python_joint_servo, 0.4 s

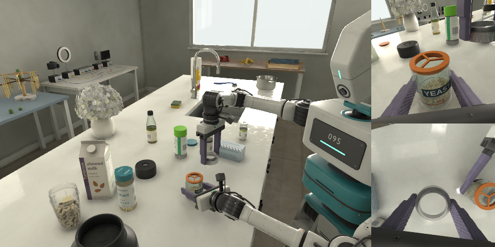R joints 90 56 -73 101 -87 106 -74, 455 -296 114, 0 0 -100, 87 49 0, 75. L joints 58 5 -69 67 -83 30 -46, 558 -222 37, 22 -91 -34, -97 -23 0, 70. Torso joints 373. Base. Camera 818 551 686, -26 -87 -41, -96 30 -1
right.servo_j([1.567, 0.981, -1.280, 1.766, -1.513, 1.850, -1.284])
right.gripper.move(0.075)
left.servo_j([1.018, 0.095, -1.212, 1.176, -1.447, 0.520, -0.801])
left.gripper.move(0.070)
torso.move(0.373)
base.move(0.000, 0.000, 0.000)

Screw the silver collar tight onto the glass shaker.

right.servo_j([1.665, 0.883, -1.369, 1.658, -1.482, 1.835, -1.585])
right.gripper.move(0.066)
left.servo_j([1.019, 0.095, -1.211, 1.175, -1.445, 0.521, -0.801])
left.gripper.move(0.062)
